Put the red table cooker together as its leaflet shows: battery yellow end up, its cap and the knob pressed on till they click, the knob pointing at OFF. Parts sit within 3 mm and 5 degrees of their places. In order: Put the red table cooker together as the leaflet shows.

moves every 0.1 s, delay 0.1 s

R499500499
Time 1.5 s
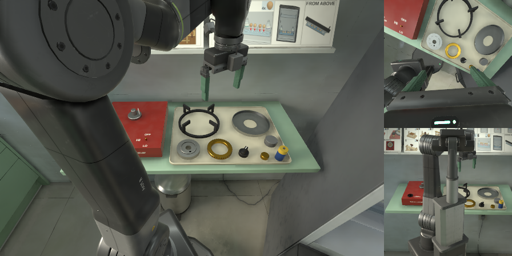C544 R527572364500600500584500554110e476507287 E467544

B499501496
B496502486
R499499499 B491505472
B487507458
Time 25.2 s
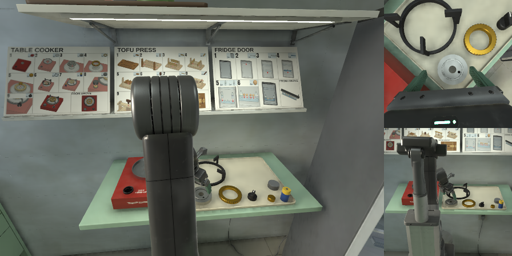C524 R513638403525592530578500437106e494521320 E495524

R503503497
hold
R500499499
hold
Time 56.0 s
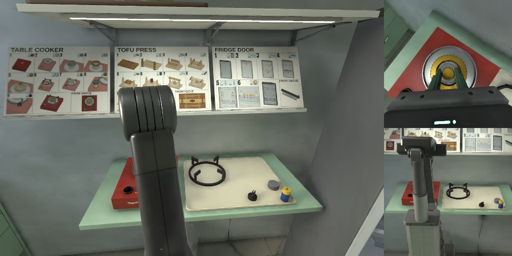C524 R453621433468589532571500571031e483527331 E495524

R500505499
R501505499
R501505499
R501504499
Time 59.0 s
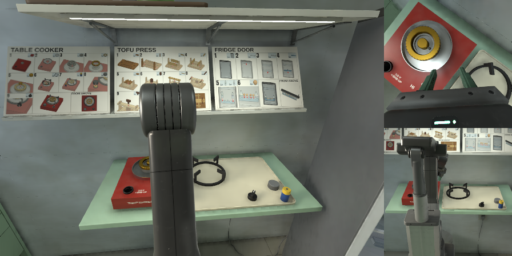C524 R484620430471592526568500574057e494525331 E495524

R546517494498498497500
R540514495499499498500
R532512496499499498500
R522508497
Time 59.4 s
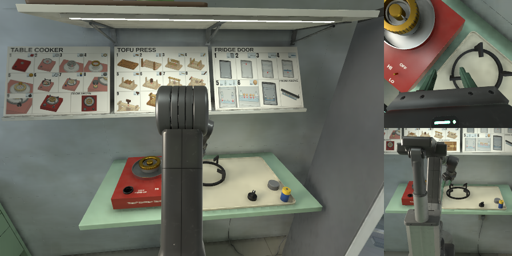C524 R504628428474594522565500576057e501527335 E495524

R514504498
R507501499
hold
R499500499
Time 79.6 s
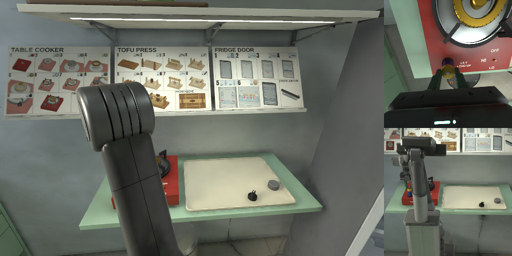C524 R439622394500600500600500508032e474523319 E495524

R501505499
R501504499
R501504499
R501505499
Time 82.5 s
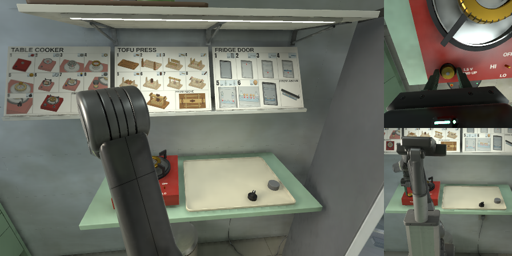C524 R439633395500600501600500508043e471526323 E495524

R503484499500499500518
R513478501500498500500
R526476503500496500500
R540479505500494500500
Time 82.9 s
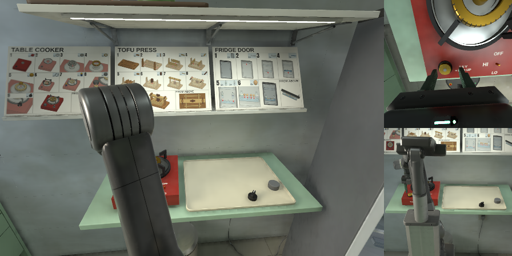C524 R442627395500600501599500510061e473524320 E495524

R549485506500493500500
R553492506500492500500
R554496507500492500500
R554499507500492500500
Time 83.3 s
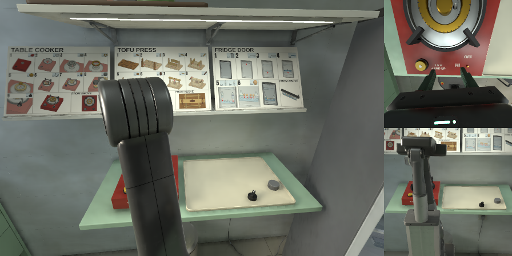C524 R463621398500600500598500521061e482521317 E495524

R554501507500492499500
R554504507500491499500
R554506507500491499500
R554507507500492499500
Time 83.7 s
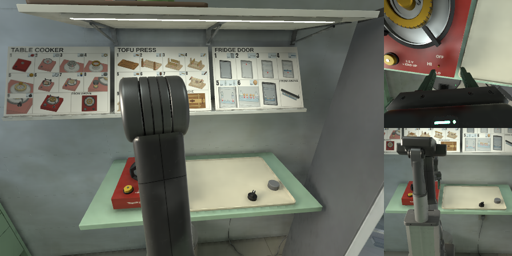C524 R486623401499600500594501534061e489521319 E495524

R553508507500492499500
R553508507500491500500
R553509507501491500500
R553508507501492499500
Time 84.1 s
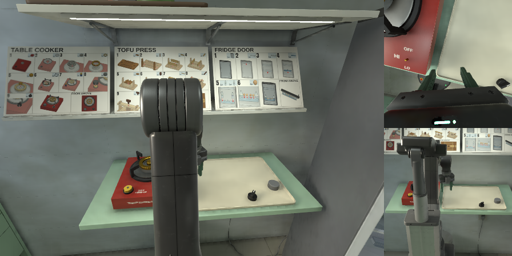C524 R509626404499600500589501546061e496522324 E495524

R553508506500492499500
R553508507500491499500
R553508507500491499500
R553507507500492499500
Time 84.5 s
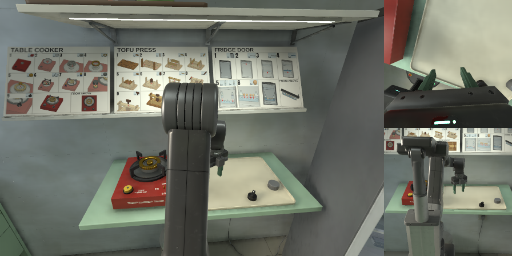C524 R532630407500600500582500557061e504525330 E495524

R552507506500492500500
R552507506501491500500
R553507507501491499500
R553507507500491499500
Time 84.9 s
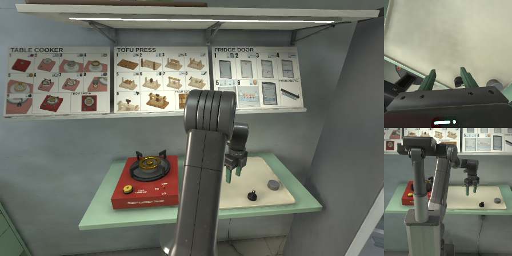C524 R554633410499600500574501567061e514530337 E495524

R552507507500491499500
R552507507501491499500
R552507506501491499500
R551508506500493500500
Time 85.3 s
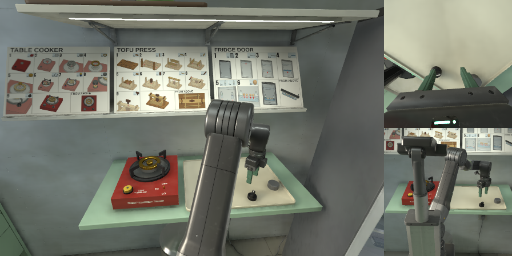C524 R577637414500600500564500577061e526538345 E495524

R549507507500494500500
R543506506500496499500
R535504504
R524502502
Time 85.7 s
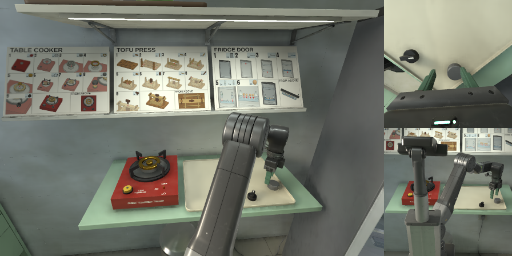C524 R597640416500600500558500581061e538548351 E495524

R515501501
R506500500501499500500
hold
R500498499
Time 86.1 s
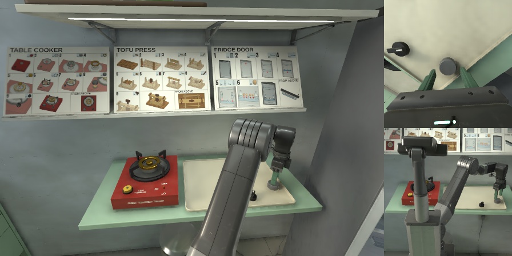C524 R603641417499600500558500582061e543552353 E495524

hold
R499500499
R498507499
R498514500
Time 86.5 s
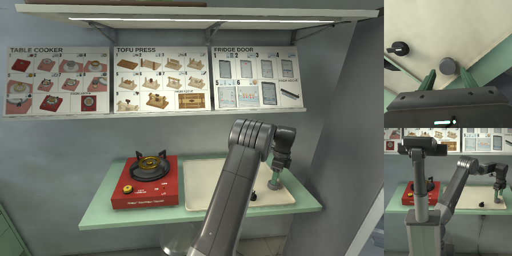C524 R603641417500600501558500582061e543552353 E495524

R498518500
R499517499
R499513499
R499509499
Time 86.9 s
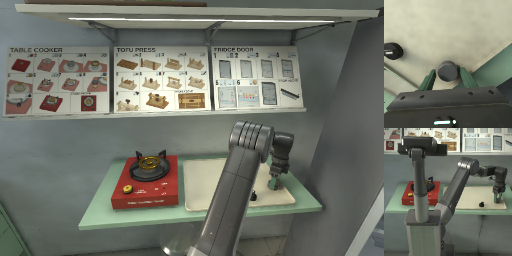C524 R603649417500600500558500582061e544555354 E495524

hold
hold
R499499499
R499499499500500499460
R499499499500500500460
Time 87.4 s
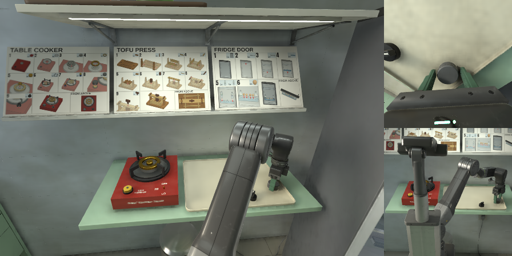C524 R603651417500600500558500582061e544555355 E495524

R499499499500500500460
hold
hold
R499499499500500500460
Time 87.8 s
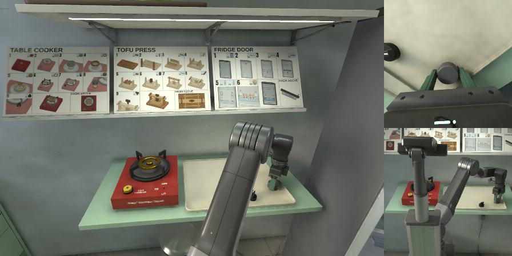C524 R603651417500600500558500582049e544555355 E495524

R499499499500500500490
R500499499500500500490
R500499499500500500490
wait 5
R498499499
R497499499
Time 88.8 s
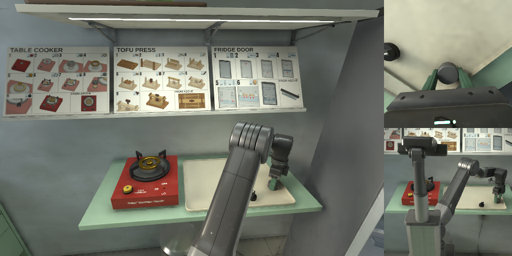C524 R603651417500600500558500582049e544556355 E495524

hold
hold
hold
R497490499
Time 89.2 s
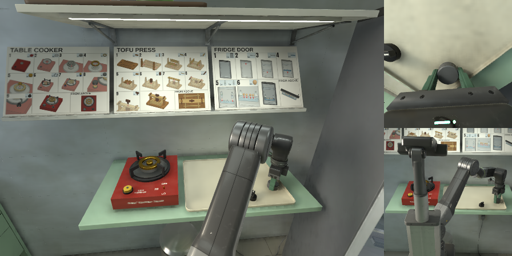C524 R602651417500600500558500582049e544555355 E495524

R494481498
R481474496
R467473494
R456475493
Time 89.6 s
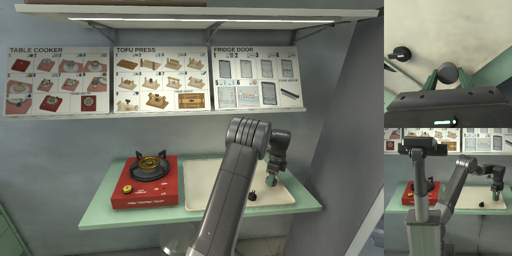C524 R597643416500600500558500582049e541551352 E495524

R451480492
R449484492
R448487491
R447489491
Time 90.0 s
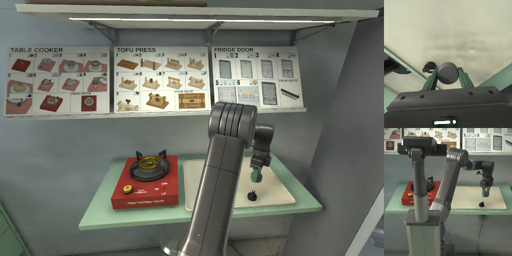C524 R576635414500600500558500582049e529539346 E495524

R447490491
R447492491
R447493492
R447494492
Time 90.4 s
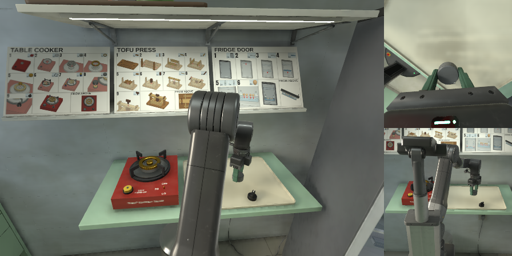C524 R554632410500600500558500582049e517531338 E495524

R446494491
R446495491
R447495491
R447495492
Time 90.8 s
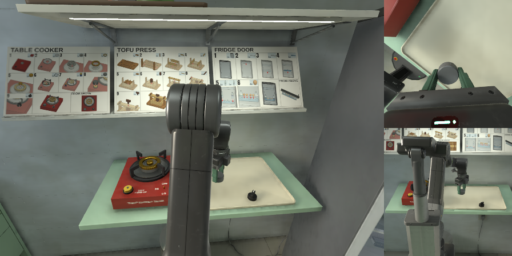C524 R531630407500600500558500582049e506526331 E495524

R447494492
R447494491
R447494491
R447493491
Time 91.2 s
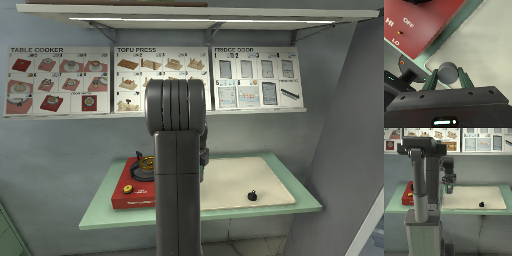C524 R508628404500600500558500582049e498523325 E495524

R447493492
R448493492
R448494491
R448494491
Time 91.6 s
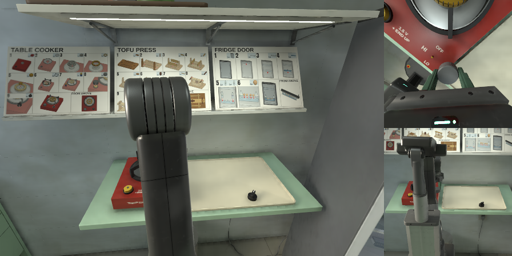C524 R486625401501600500558500582049e490521321 E495524

R447495492
R447496492
R447497492
R449499492
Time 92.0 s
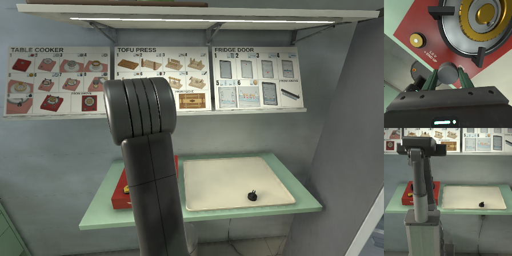C524 R463623398501600500558499582049e483521318 E495524

R451502493
R458506494
R466509495
R478509496
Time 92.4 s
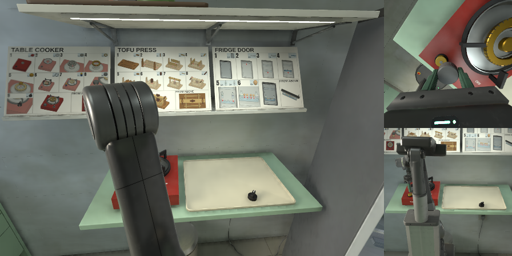C524 R443625396501600500558500582049e476523319 E495524

R488507497
R495504498
hold
hold
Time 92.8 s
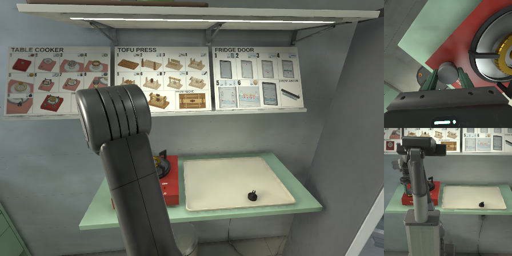C524 R438628395500600500558500582049e472525321 E495524

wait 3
R502499500
R503499500
hold
hold
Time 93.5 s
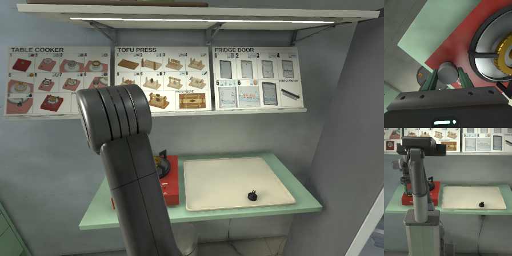C524 R438628395500600500558500582049e472525321 E495524

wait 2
R501501498
R501503498
R500504499
R500505499
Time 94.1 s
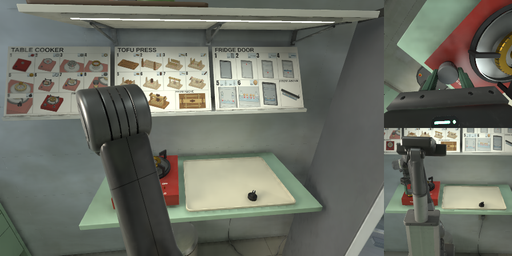C524 R438629395500600500558500582049e472525321 E495524

R501505499
R501504499
R501504499
R501504499
